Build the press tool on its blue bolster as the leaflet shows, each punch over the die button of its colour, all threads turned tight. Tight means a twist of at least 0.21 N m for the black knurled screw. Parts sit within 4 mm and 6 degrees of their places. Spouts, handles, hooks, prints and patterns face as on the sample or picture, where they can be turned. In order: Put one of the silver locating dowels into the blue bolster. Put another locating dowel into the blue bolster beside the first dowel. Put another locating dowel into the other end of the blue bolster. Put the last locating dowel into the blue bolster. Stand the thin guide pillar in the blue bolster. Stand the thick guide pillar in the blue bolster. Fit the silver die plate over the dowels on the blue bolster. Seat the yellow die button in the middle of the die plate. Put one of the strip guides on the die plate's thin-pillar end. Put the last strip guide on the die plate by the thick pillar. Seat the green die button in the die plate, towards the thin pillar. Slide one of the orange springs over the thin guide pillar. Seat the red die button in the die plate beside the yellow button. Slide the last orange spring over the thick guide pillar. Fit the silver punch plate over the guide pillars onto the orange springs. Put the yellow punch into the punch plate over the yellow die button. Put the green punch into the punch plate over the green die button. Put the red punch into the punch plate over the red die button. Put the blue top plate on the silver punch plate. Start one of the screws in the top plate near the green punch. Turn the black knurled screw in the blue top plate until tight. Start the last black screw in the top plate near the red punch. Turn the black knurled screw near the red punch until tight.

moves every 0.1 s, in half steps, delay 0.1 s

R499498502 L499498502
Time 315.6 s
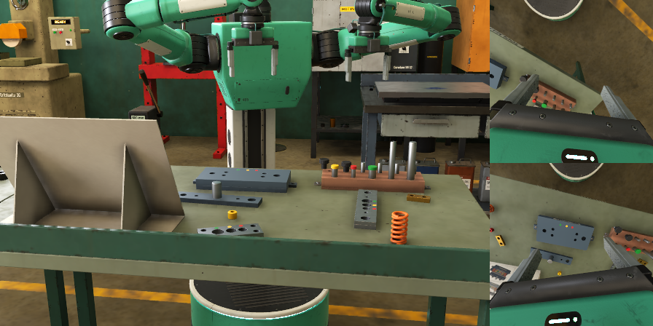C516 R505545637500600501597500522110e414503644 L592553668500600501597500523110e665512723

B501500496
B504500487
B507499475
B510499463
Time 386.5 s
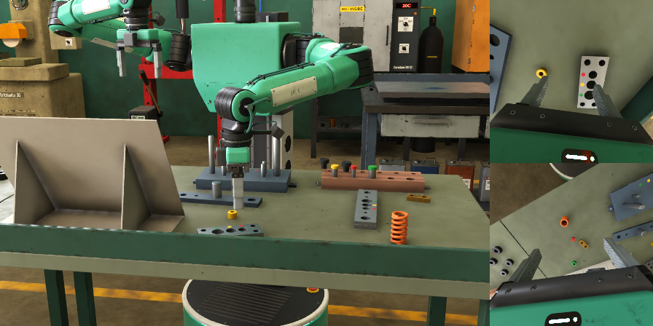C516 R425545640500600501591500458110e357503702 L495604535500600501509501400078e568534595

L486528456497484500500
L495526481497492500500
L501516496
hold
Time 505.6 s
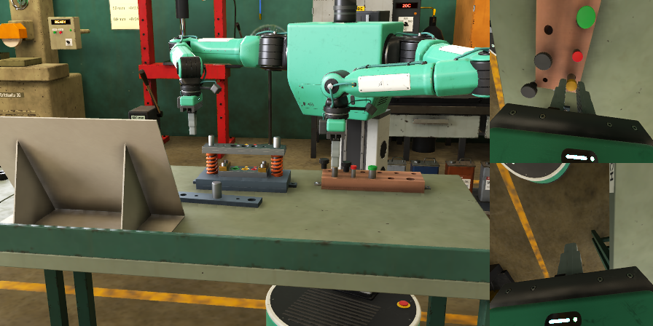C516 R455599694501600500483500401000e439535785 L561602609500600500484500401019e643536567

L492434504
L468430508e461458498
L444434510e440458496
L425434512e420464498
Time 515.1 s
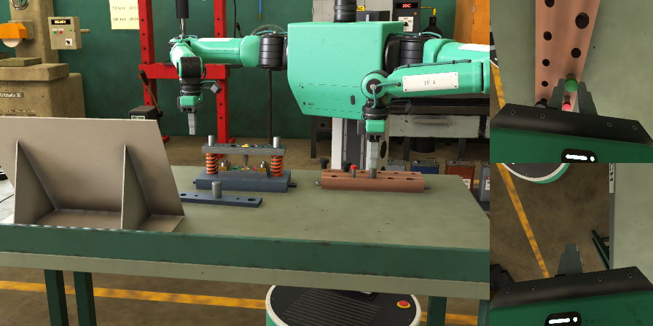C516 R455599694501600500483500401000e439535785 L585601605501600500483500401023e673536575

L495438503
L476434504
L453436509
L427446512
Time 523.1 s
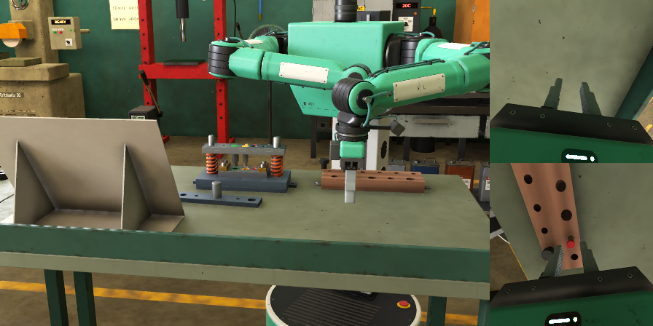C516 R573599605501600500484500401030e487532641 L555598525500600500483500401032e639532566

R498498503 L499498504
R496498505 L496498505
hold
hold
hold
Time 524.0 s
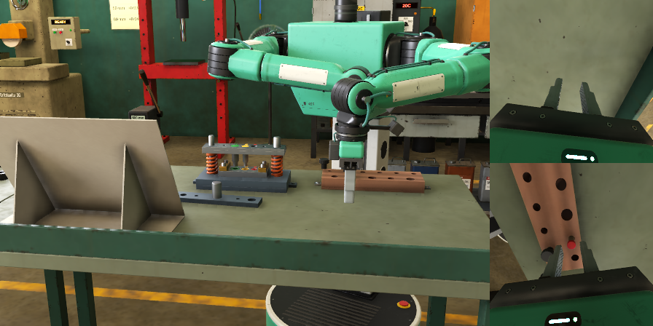C516 R572601606501600500484500401030e487533641 L555598526500600500483500401032e639532566

R498510503
R500502503500500500500
hold
R499498502500500500470
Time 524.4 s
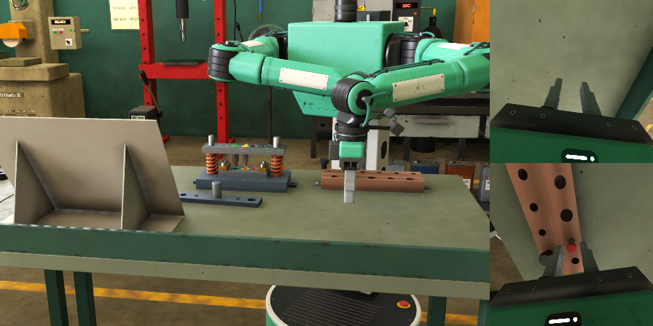C516 R572604606500600500484500401030e487534641 L555598526500600500483500401032e639532566

hold
hold
hold
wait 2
R500486503
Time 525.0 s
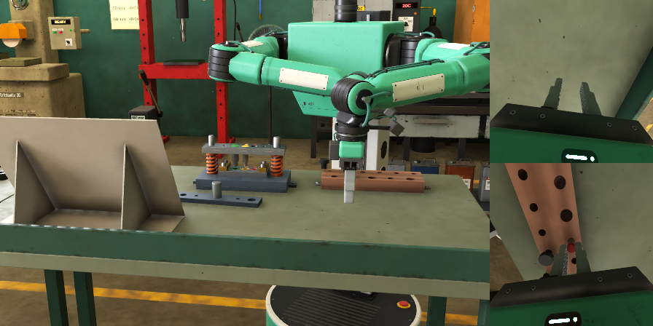C516 R572604606500600500484500401014e487534641 L555598526500600500483500401032e639532566

R499472504
R496454505
R491440505
R471438508
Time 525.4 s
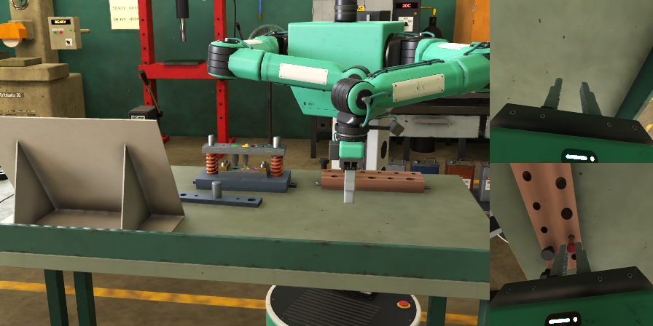C516 R572598606500600500484500401014e487531641 L555598526500600500483500401032e639532566

R449442510
R428448514
R415448517
R410450518
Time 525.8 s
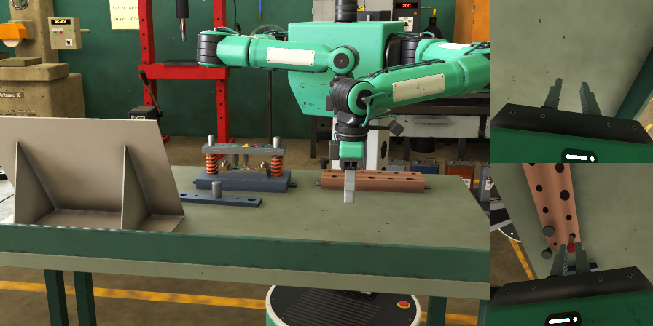C516 R561585608500600500484500401014e477524646 L555598526500600500483500401032e639532566

R411448516
R411448516e433472557
R411450516
R408456517
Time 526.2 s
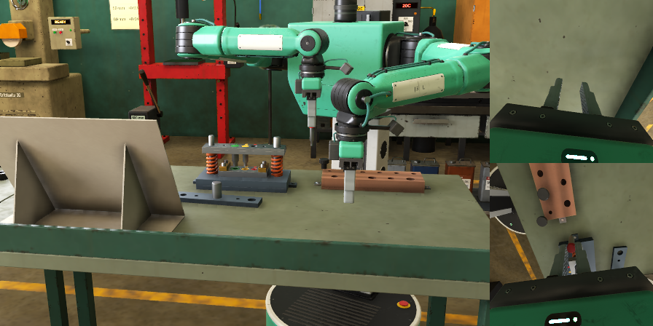C516 R541574611501600500484500401014e461518658 L555598526500600500483500401032e639532566

R404464519
R401480519
R402500517
R415516515
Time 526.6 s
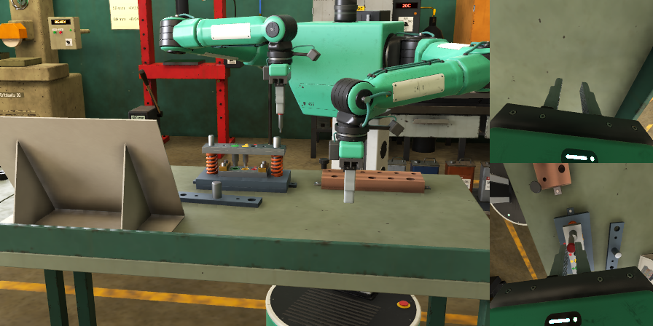C516 R520567614501600500484500401014e448516672 L555598526500600500483500401032e639532566

R435524512
R461526508
R483524505
R498514503
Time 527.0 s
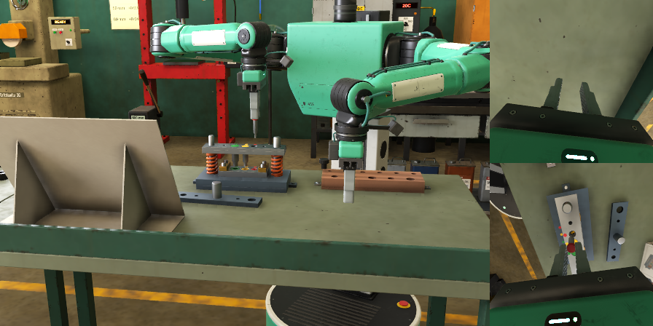C516 R505572617501600500484500401014e440521682 L555598526500600500483500401032e639532566

hold
hold
hold
R499508502
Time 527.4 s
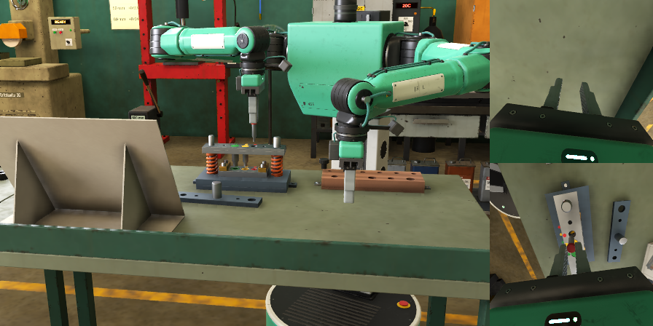C516 R505574617500600500484500401014e440522683 L555598526500600500483500401032e639532566

R500520500500502500500
R500528500
R500532500e500514497
R500534503e497514500
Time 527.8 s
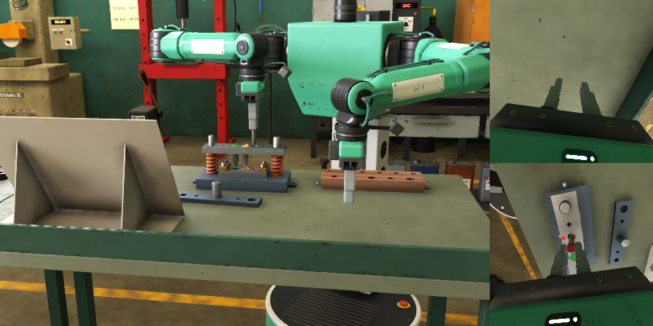C516 R505579616500600500483500401014e440524682 L555598526500600500483500401032e639532566

R500534503e500520497
R500534503e498522499
R502532501e498520499
R500526503e501512498 L500496503
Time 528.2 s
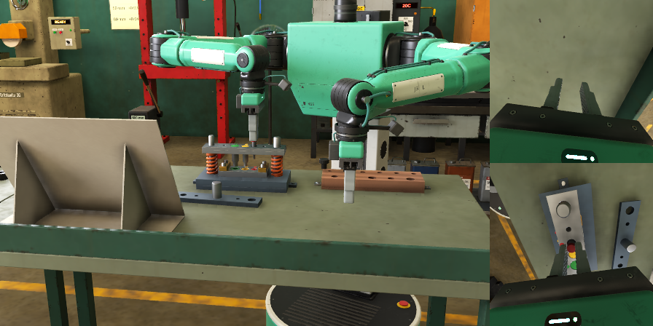C516 R505587616500600500483500401014e439528682 L555598526500600500483500401032e639532566

R500518503e501510498 Le494498498
R500506503
R500500503
hold
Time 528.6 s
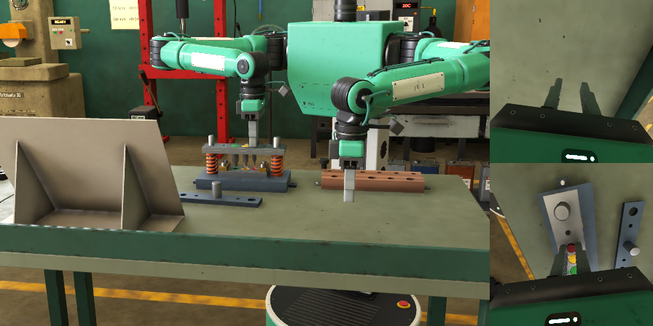C516 R505591616500600500483500401014e439529682 L555598526500600500483500401032e639531566

hold
R499500502500500500510
hold
R500500503
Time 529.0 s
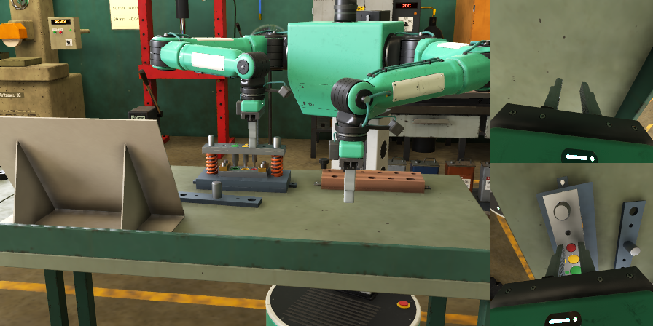C516 R505591616500600500483500401024e439529682 L555598526500600500483500401032e639532566

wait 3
R500490500498502499500
R495480496498506499500
R487478485500518500500
R477484471500532500516
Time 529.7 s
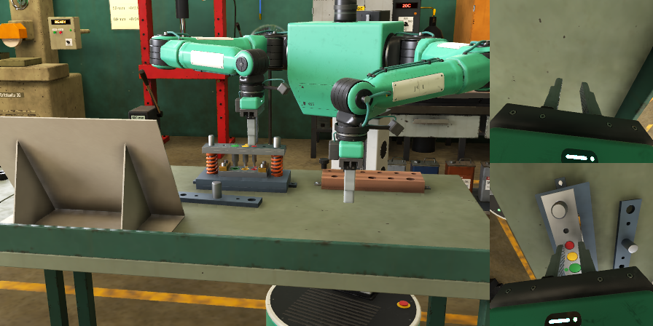C516 R504588615501600500479500402024e439529682 L555598526500600500483500401032e639532566

R465494454500548500500
R456502440500560500500
R449512432500568500500
R446522430500572500500
